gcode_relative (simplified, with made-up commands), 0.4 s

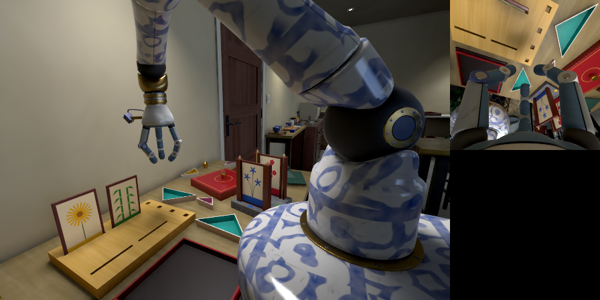R 537 -58 218, -1 0 -100, -16 -99 1, 36, tips 0 -26 147, 22 13 147, -23 13 146. Base. Camera 93 342 364, 49 -84 -23, -87 -49 -3

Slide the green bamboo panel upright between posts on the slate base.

G91 G1 X68.8 Y55.8 Z-11.8 A-0.1 B-0.2 C-16.4 S35.9
